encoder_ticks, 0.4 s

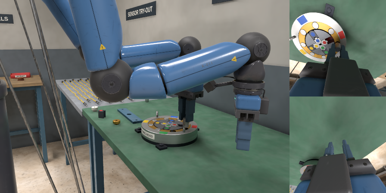R joints 27 4 105 0 -109 24, 414 -389 947, 0 0 -100, -78 -63 0, 31. L joints -46 27 71 0 -98 50, 442 -155 942, 0 0 -100, 7 -100 0, 19. Torso joints 799. Base. Camera -86 -719 1188, 53 82 -23, 84 -54 0
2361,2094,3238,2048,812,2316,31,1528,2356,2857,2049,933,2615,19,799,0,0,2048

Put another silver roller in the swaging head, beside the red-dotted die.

2360,2094,3238,2048,812,2317,31,1528,2355,2852,2049,938,2615,0,799,0,0,2048
